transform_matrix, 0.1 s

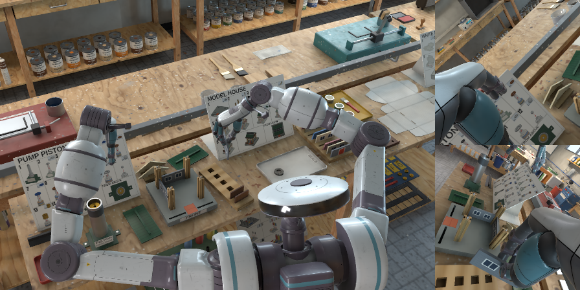R 745 92 219, 0 8 -100, 2 100 8, 1, tips 21 47 153, 34 68 155, 8 69 154. L 661 541 304, 0 0 -100, -100 0 0, 119, tips 22 14 152, 30 -130 154, 6 -130 154. Camera -663 388 1449, 74 -14 -66, -16 -99 3
right matrix: -1.000 0.018 0.003 0.745 0.019 0.996 0.084 0.092 -0.001 0.084 -0.996 0.219; gripper: 0.001; thumb: 0.021 0.047 0.153; index: 0.034 0.068 0.155; middle: 0.008 0.069 0.154
left matrix: 0.000 -1.000 -0.001 0.661 -1.000 0.000 0.001 0.541 -0.001 0.001 -1.000 0.304; gripper: 0.119; thumb: 0.022 0.014 0.152; index: 0.030 -0.130 0.154; middle: 0.006 -0.130 0.154

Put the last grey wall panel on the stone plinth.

right matrix: -0.995 -0.103 -0.016 0.723 -0.104 0.991 0.085 0.142 0.007 0.086 -0.996 0.222; gripper: 0.000; thumb: 0.022 0.059 0.150; index: 0.032 0.061 0.153; middle: 0.008 0.064 0.152
left matrix: 0.000 -1.000 0.000 0.661 -1.000 0.000 0.000 0.541 0.000 0.000 -1.000 0.304
